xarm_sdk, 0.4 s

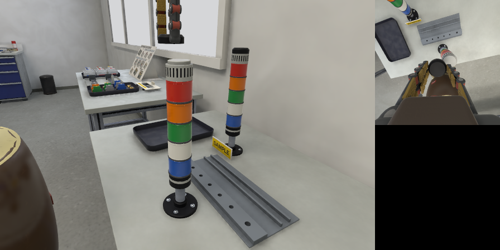R 433 -227 414, 0 1 -100, -56 -83 -1, 52. Camera 93 -549 405, 71 58 -39, 63 -77 1
arm.set_servo_cartesian([433.3, -226.6, 414.4, -179.3, 0.5, -34.2])
arm.set_gripper_position(332)

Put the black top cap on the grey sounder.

arm.set_servo_cartesian([416.5, -267.1, 397.2, -180.0, 0.6, -34.2])
arm.set_gripper_position(273)
